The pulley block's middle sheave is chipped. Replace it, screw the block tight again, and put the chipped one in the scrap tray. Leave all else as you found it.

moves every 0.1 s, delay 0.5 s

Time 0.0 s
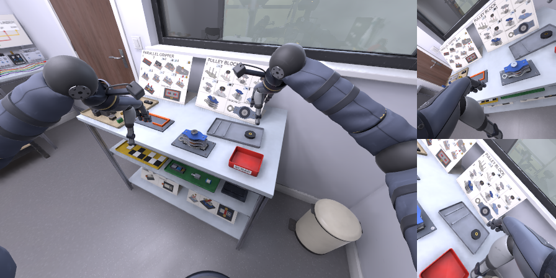C541 R542573364500600500511500599096t515488623i521606624m504606625r487607622l472604602e599557294 L445574340500600500488500401096t515512623i521394624m504394625r487393622l472396602e377563286

hold
B501500496
B503500484
B505500469
R503501501 L503500501 B508500454
B511499443
R503500500 B512499435
L501500501 B512499431
B513499429
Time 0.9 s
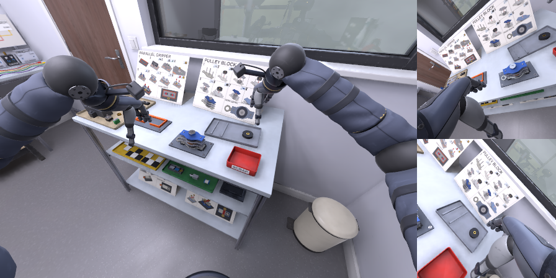C541 R542573364500600500511500599096t515488623i521606624m504606625r487607622l472604602e599557294 L445574341500600500489500401096t515512623i521394624m504394625r487393622l472396602e377563286

B513499431
B511499438
B509499447
B508500459
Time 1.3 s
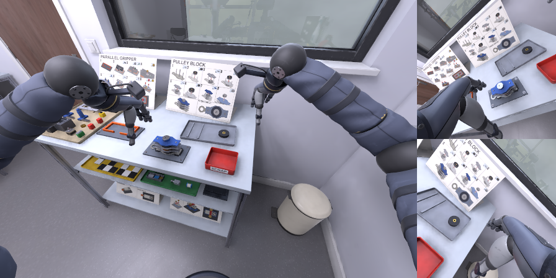C541 R543573364500600500511500599096t515488623i521606624m504606625r487607622l472604602e599557293 L445574341500600500489500401096t515512623i521394624m504394625r487393622l472396602e377563286

R498499498 B505500473
L498500499 B502500488
R497500500 L497500498
hold
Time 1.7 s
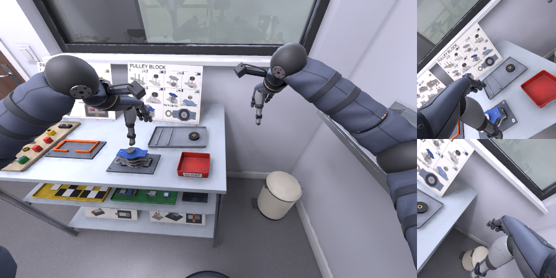C541 R543573364500600500511500599096t515488623i521606624m504606625r487607622l472604602e599557293 L445574341500600500489500401096t515512623i521394624m504394625r487393622l472396602e377563286

hold
hold
hold
hold
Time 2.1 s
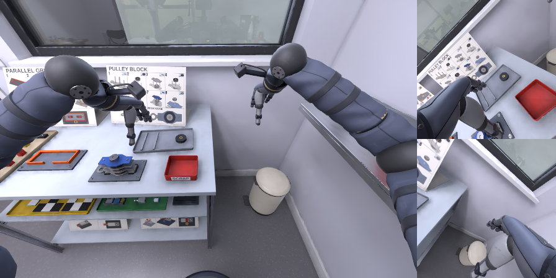C541 R542573364500600500511500599096t515488623i521606624m504606625r487607622l472604602e599557294 L445574340500600500489500401096t515512623i521394624m504394625r487393622l472396602e376563286

hold
hold
Li501500500r500507501l500501500
Li502500500m501500500r500533498l502518507
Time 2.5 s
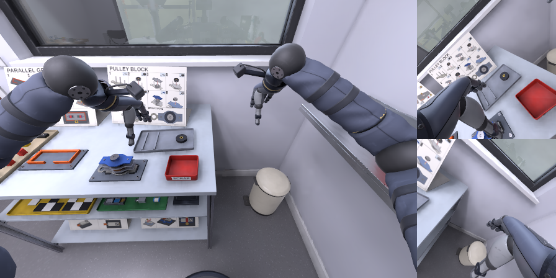C541 R542573364500600500511500599096t515488623i521606624m504606625r487607622l472604602e598557294 L445574340500600500489500401096t515512623i521394624m504394625r487393622l472396602e376563286

Lm502500500r501562474l505549500
Li502500500r502556453l507563475
Lr500532450l505545455
Lr501508471l502517458
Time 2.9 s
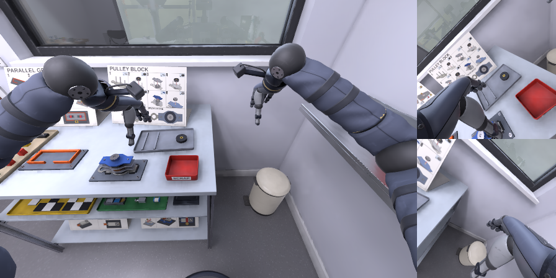C541 R542573364500600500511500599096t515488623i521606624m504606625r487607622l472604602e599557294 L445574340500600500489500401096t515512623i521394624m504394625r488394622l472396602e376563286

Lr501501488l500501478
Lr501500495l501500496
L494502499500502500500t500493501i500510501m500508500l500500497
L482506498500505500500t500488501i500515501m500512500
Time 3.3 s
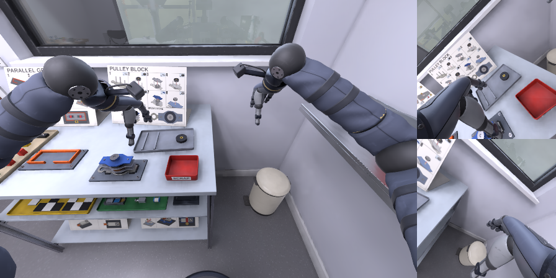C541 R542573364500600500511500599096t515488623i521606624m504606625r487607622l472604602e599557294 L445574340500600500489500401096t515512623i524395624m506394625r489459579l479460583e376563286

L471511497500509500500t500488501i500514500m500512500
L462514496500514500500t500487500i500511500m500512500
L457515496500517500500t500487500i500512500m500512500
L457516496500517499500t500487500i500513500m500512500
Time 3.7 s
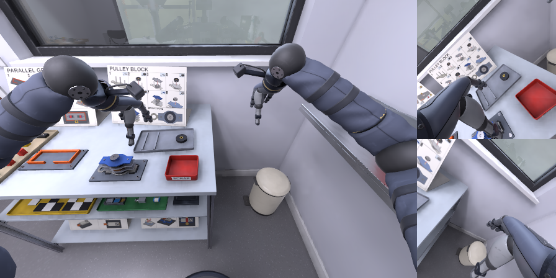C541 R542573364500600500511500599096t515488623i521606624m504606625r487607622l472604602e598557294 L444574340500600500487500401096t515511623i524397625m506395625r490460567l479461562e375563285

L461514497501515499500t500487500i500511500m500512500
L467512497501511500500i500505500m500506500
L477509498500507500500t500497500i500502500m500505500
L490504499t500498500m500504500
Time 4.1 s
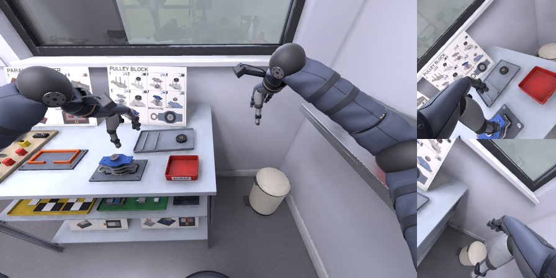C541 R542573364500600500511500599096t515488623i521606624m504606625r487607622l472604602e599557294 L429580339499600500469500405066t515494624i524415625m506412625r490460566l478461559e366561266

Lt501490498i499507499m500507498r500500499
Lt500499500i500501500m500502500r499500500
Lr499500500
Lt499504501r500500501
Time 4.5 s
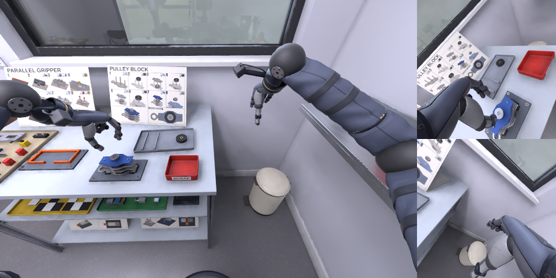C541 R542573364500600500511500599096t515488623i521606624m504606625r487607622l472604602e599557294 L414585338500600500453500412044t515483624i524425625m506422625r490460566l478461559e361554251

L500501500
L499513500i500499500r501500500
L499527499
L499534499
